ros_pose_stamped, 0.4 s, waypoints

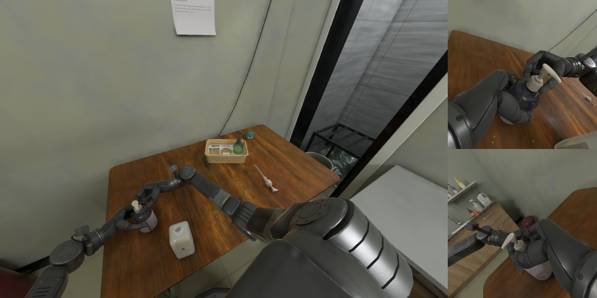R 502 -24 132, -37 87 -33, 92 40 2, 11, tips 16 29 124, 15 66 125, 7 45 63, -10 43 56, -22 42 51. L 500 -26 75, -34 -84 -42, -93 37 0, 62, tips 15 -8 124, 21 -84 126, 4 -86 125, -13 -88 122, -28 -82 109. Base. Head -42 38. Camera 67 -58 674, 57 -53 -63, -67 -74 2
right_pose: {position: {x: 0.5019, y: -0.0243, z: 0.1318}, orientation: {x: -0.444, y: -0.685, z: -0.322, w: 0.478}}
right_gripper: {position: 0.0110}
right_thumb: {thumb_x: 0.0157, thumb_y: 0.0292, thumb_z: 0.1239}
right_index: {index_x: 0.0153, index_y: 0.0658, index_z: 0.1248}
right_middle: {middle_x: 0.0066, middle_y: 0.0446, middle_z: 0.0629}
right_ring: {ring_x: -0.0099, ring_y: 0.0432, ring_z: 0.0558}
right_little: {little_x: -0.0217, little_y: 0.0419, little_z: 0.0507}
left_pose: {position: {x: 0.5000, y: -0.0264, z: 0.0746}, orientation: {x: 0.474, y: -0.699, z: 0.300, w: 0.445}}
left_gripper: {position: 0.0623}
left_thumb: {thumb_x: 0.0147, thumb_y: -0.0078, thumb_z: 0.1244}
left_index: {index_x: 0.0213, index_y: -0.0842, index_z: 0.1257}
left_middle: {middle_x: 0.0040, middle_y: -0.0858, middle_z: 0.1254}
left_ring: {ring_x: -0.0127, ring_y: -0.0876, ring_z: 0.1220}
left_little: {little_x: -0.0275, little_y: -0.0817, little_z: 0.1089}
base: {forward: 0.0000, left: 0.0000, turn_left: 0.000}
head: {pan: -0.732, tilt: 0.664}

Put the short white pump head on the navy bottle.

right_pose: {position: {x: 0.5019, y: -0.0240, z: 0.1289}, orientation: {x: -0.442, y: -0.688, z: -0.319, w: 0.479}}
right_gripper: {position: 0.0000}
right_thumb: {thumb_x: 0.0174, thumb_y: 0.0482, thumb_z: 0.1177}
right_index: {index_x: 0.0184, index_y: 0.0464, index_z: 0.1187}
right_middle: {middle_x: 0.0066, middle_y: 0.0446, middle_z: 0.0628}
right_ring: {ring_x: -0.0101, ring_y: 0.0435, ring_z: 0.0556}
right_little: {little_x: -0.0213, little_y: 0.0419, little_z: 0.0507}
left_pose: {position: {x: 0.5006, y: -0.0266, z: 0.0746}, orientation: {x: 0.474, y: -0.698, z: 0.300, w: 0.445}}
left_gripper: {position: 0.0480}
left_thumb: {thumb_x: 0.0167, thumb_y: -0.0367, thumb_z: 0.1204}
left_index: {index_x: 0.0202, index_y: -0.0675, index_z: 0.1235}
left_middle: {middle_x: 0.0037, middle_y: -0.0750, middle_z: 0.1234}
left_ring: {ring_x: -0.0123, ring_y: -0.0848, ring_z: 0.1220}
left_little: {little_x: -0.0272, little_y: -0.0806, little_z: 0.1090}
base: {forward: -0.0001, left: 0.0004, turn_left: 0.001}
